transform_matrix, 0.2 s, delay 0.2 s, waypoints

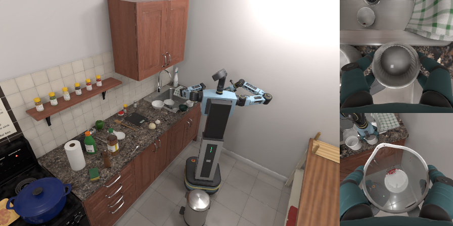R 429 -169 1167, 50 43 -75, 64 -77 -1, 112, tips 19 -67 128, 19 67 129, -19 60 133, -19 -62 132. L 559 182 944, 17 29 -94, 87 -50 0, 73, tips 19 43 131, 19 -46 131, -19 -45 131, -19 44 131. Base. Camera -1693 381 2231, 82 4 -57, 9 -99 6
right matrix: 0.580 0.642 0.502 0.429 0.478 -0.767 0.428 -0.169 0.659 -0.008 -0.752 1.167; gripper: 0.112; thumb: 0.019 -0.067 0.128; index: 0.019 0.067 0.129; middle: -0.019 0.060 0.133; ring: -0.019 -0.062 0.132
left matrix: 0.472 0.866 0.167 0.559 0.814 -0.501 0.294 0.182 0.338 -0.003 -0.941 0.944; gripper: 0.073; thumb: 0.019 0.043 0.131; index: 0.019 -0.046 0.131; middle: -0.019 -0.045 0.131; ring: -0.019 0.044 0.131
base: 0.000 0.000 0.000

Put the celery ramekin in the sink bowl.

right matrix: 0.580 0.642 0.502 0.429 0.479 -0.767 0.427 -0.169 0.659 -0.008 -0.752 1.167; gripper: 0.102; thumb: 0.018 -0.048 0.133; index: 0.020 0.037 0.134; middle: -0.018 0.001 0.129; ring: -0.017 -0.001 0.129
left matrix: 0.486 0.858 0.168 0.559 0.807 -0.514 0.292 0.181 0.337 -0.006 -0.941 0.950; gripper: 0.059; thumb: 0.019 0.013 0.125; index: 0.019 -0.001 0.122; middle: -0.019 0.002 0.119; ring: -0.019 0.000 0.120
